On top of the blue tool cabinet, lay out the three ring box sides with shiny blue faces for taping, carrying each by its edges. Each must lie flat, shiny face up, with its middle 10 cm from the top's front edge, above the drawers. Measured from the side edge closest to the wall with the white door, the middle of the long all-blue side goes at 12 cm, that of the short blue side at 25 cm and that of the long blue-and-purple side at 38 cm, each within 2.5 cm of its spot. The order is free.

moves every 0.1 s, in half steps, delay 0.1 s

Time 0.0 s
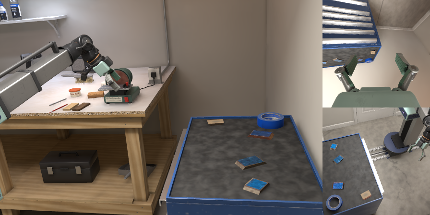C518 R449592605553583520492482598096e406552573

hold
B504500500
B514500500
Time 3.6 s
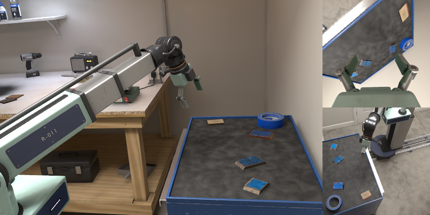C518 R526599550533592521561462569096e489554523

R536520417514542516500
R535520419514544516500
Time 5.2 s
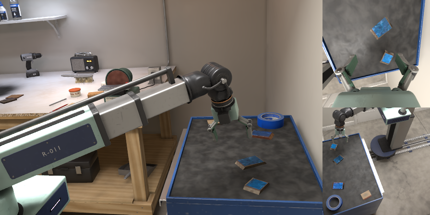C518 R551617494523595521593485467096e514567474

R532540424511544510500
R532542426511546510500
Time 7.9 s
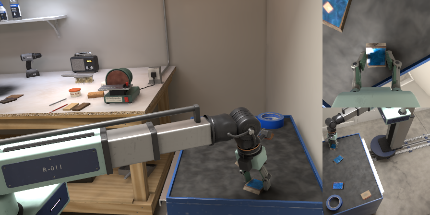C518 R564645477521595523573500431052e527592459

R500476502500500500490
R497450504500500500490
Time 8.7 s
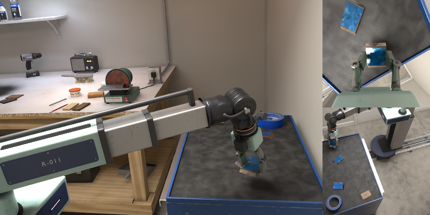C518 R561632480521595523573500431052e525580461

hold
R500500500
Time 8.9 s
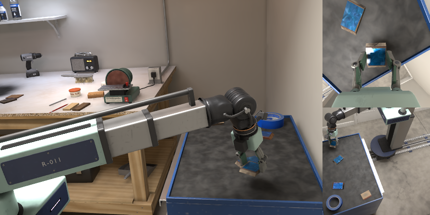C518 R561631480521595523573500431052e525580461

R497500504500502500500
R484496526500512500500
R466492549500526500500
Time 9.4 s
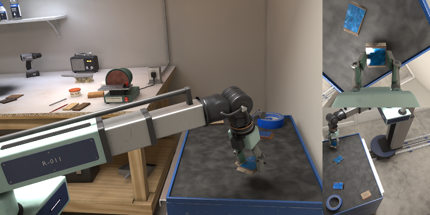C518 R559631483522595521568500427052e522580465

R448492571500542498500
R448494571500542500500
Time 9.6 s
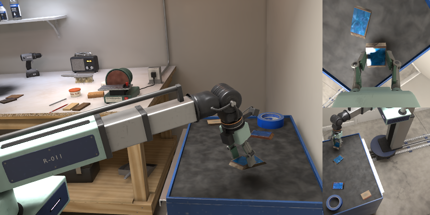C518 R555630489525595518559500419052e517579471

R448496573500544500500
R448500573502544500500
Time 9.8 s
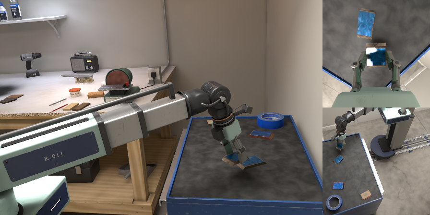C518 R550630495528595515548500412052e511579478

R448502573502544500500
R448506573502542500500
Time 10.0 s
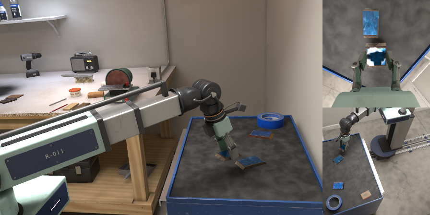C518 R546629502530595511536500407052e506578485

R448510571500542502500
R448518571500542502500
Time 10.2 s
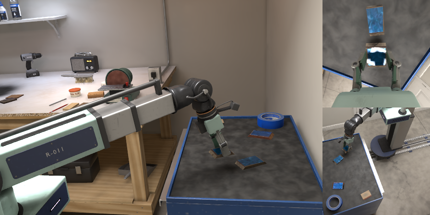C518 R541630508531595508523500403052e502579492

R453530565500544500500
R458542558500542500500
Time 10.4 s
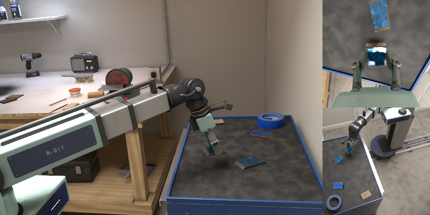C518 R537631514531595503511500401052e498580499

R469556542500540500500
R480562525500536500500
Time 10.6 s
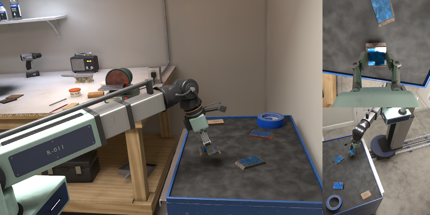C518 R533634520532595499497500400052e494583506

R492554511500524500500
R497540506
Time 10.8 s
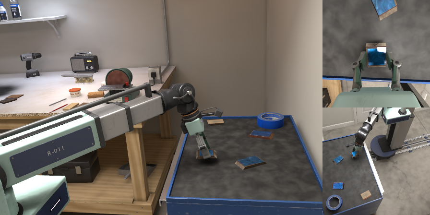C518 R531640522531595495486500401052e493587510

R500524502
R500516500500500500540
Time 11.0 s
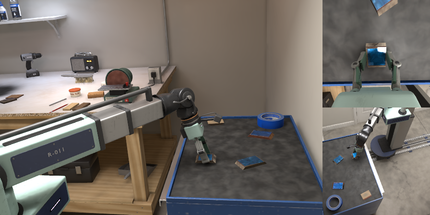C518 R530644523531595494481500402052e493590511

R500508500500500500540
R500504500500500500540
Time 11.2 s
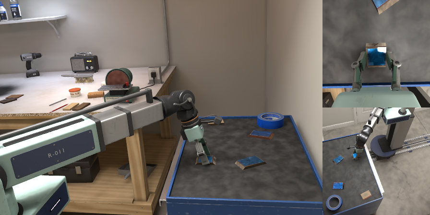C518 R530645523531595494481500402052e493592511

R500500500500500500531
hold
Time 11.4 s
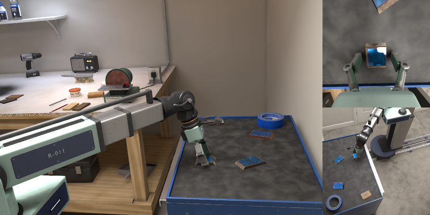C518 R530646523531595494481500402088e493592511

hold
hold
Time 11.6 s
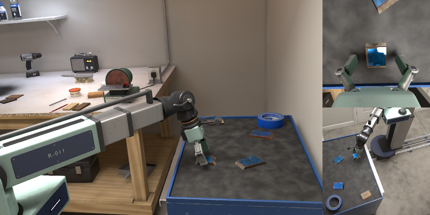C518 R530646523531595494481500402096e493592511

hold
R504476499
R511450496
R532432489500488500500
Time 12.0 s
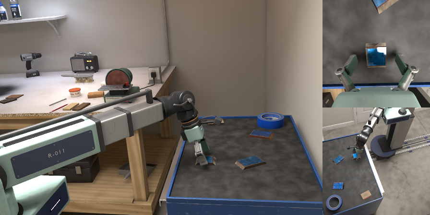C518 R530645523531595494481500402096e493592511

R553432482500476500500
R579448474500468500500
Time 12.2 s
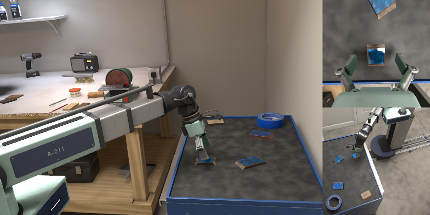C518 R532639522531595494482500402096e494587511

R592466468500466500500
R600486467500464498500
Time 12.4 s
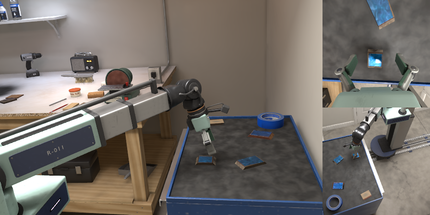C518 R538634520531595497492500400096e500582508

R600504469500464498500
R600522471500464498500
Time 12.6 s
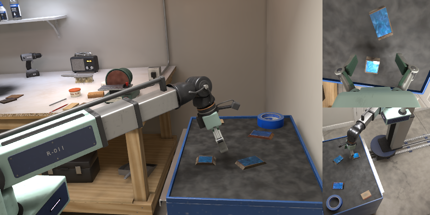C518 R547632517531595501502500400096e508580504

R593538476500464498500
R577552484500466498500
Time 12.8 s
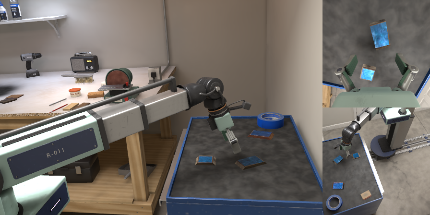C518 R555633515532595504513500401096e516581501

R560558493500470498500
R539552498500480500500
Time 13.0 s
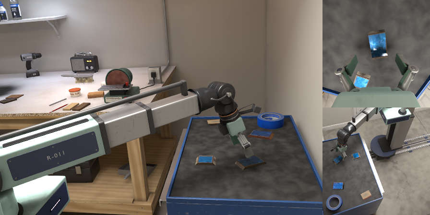C518 R563637513531595508524500403096e523585498

R524540504
R510524502
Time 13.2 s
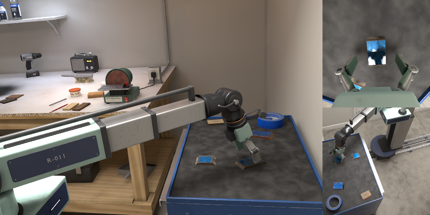C518 R567642513531595510531500405096e527589497

hold
hold
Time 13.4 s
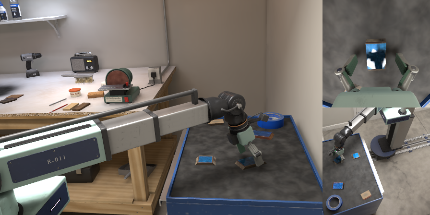C518 R568645513530595511533500405096e529592497

hold
hold
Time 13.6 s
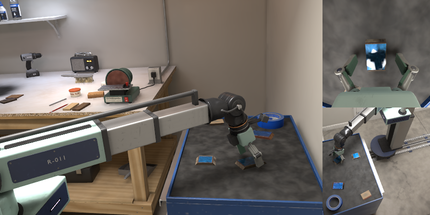C518 R568645513530595511532500405096e529592497

hold
R500500500500500500460
R500500500500500500460
R500500500500500500460
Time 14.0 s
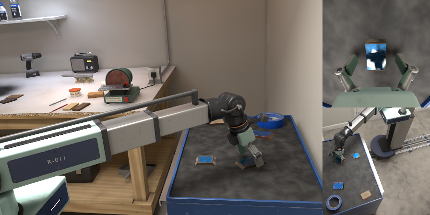C518 R568645513530595511532500405095e529592497

R500500500500500500460
R500500500500500500460
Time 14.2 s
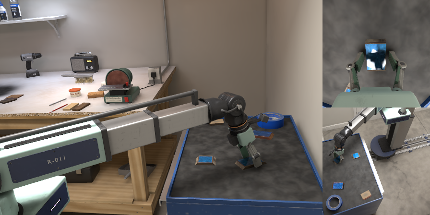C518 R568645513530595511532500405056e529592497

R500500500500500500460
R500500500500500500460
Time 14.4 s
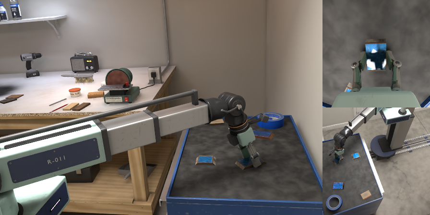C518 R568645513530595511532500405053e528592497

R500500500500500500490
R500486500500500500490
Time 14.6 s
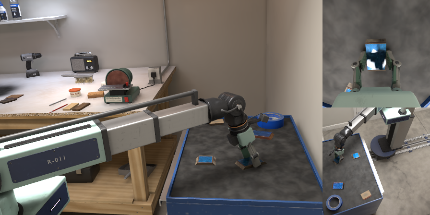C518 R568645513530595511532500405052e528592497

R498462500500500500490
R490438496
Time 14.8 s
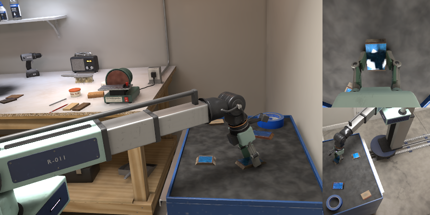C518 R568644513530595511532500405052e528592497

R479424491
R478434488
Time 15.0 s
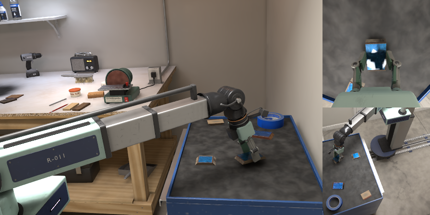C518 R568639513530595511532500405052e528587496

R485458492
hold
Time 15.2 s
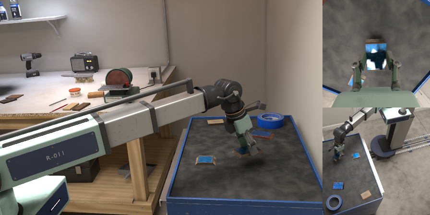C518 R565632512531595511533500405052e526582495

R500498500
hold
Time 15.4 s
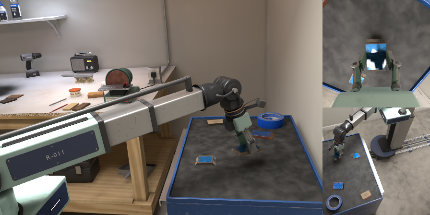C518 R565631512530595511533500405052e525580495

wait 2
R470496485500510500500
R440490470500520500500
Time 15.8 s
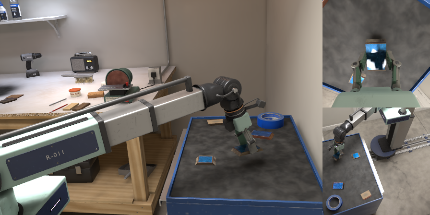C518 R565632512530595511532500405052e525580495

R412486456500528500500
R404488452500528500500
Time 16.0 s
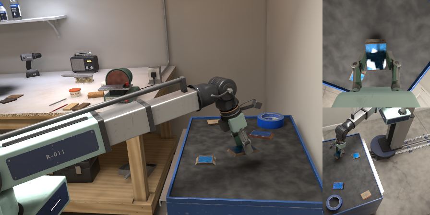C518 R559631509531595509526500403052e521580494

R402494452500528500500
R402498452500528500500
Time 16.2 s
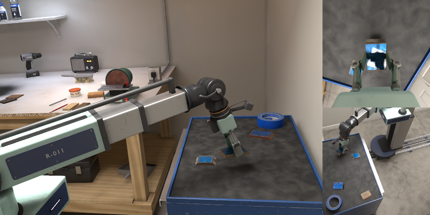C518 R551630504532595506517500402052e513579491

R400504452500530500500
R403512450498530500500
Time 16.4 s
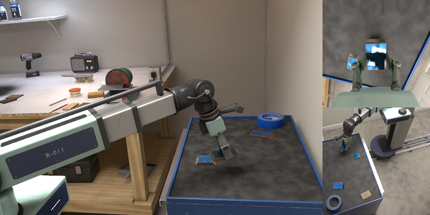C518 R542629500532595503509501400052e504579488

R410530453498530500500
R419548459500528500500
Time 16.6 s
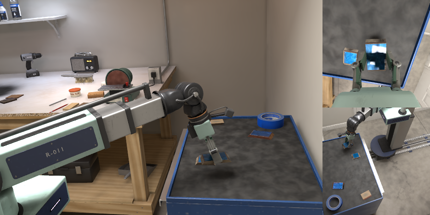C518 R534631496533594500500500400052e495579485

R444562473500528500500
R466564482500526502500
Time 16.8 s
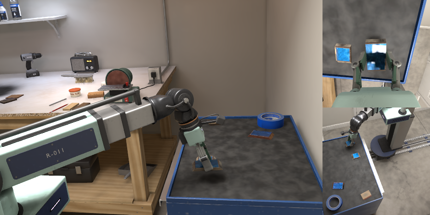C518 R527635492533594497491500400052e488583483

R487554494500520502500
R496540497
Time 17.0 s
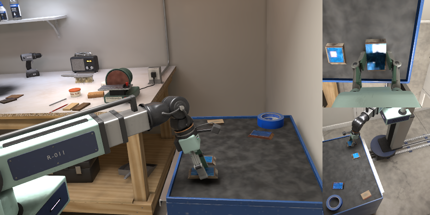C518 R524641491532595494483500401052e484587482

R500524500
R500516500500500500540
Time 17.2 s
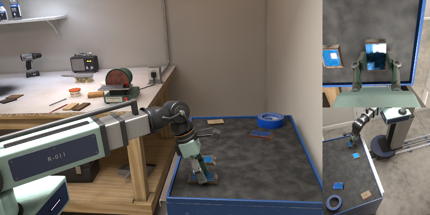C518 R524644491532595494480500402052e484591483

R500508500500500500540
R498502500500500500540
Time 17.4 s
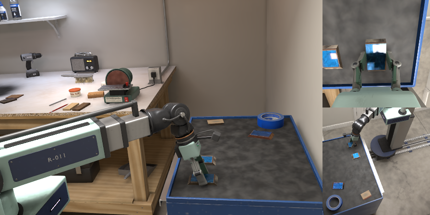C518 R524645491532595494480500402052e484592483

R498502500500500500540
R500500500500500500533
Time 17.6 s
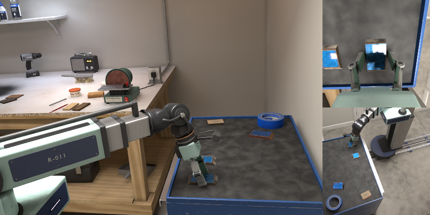C518 R524646491532595494480500402074e484592483

hold
hold
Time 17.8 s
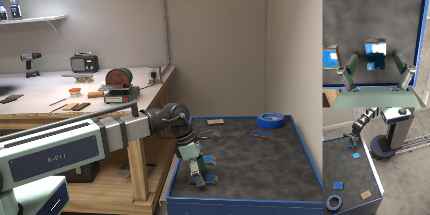C518 R524646491532595494480500402095e484592483

hold
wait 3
R502476502
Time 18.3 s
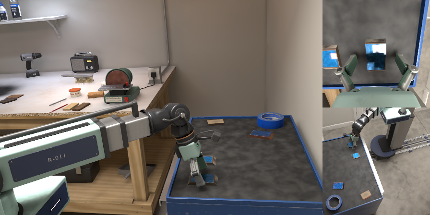C518 R524646491532595494480500402096e484592483

R507450509
R522426530500502500500
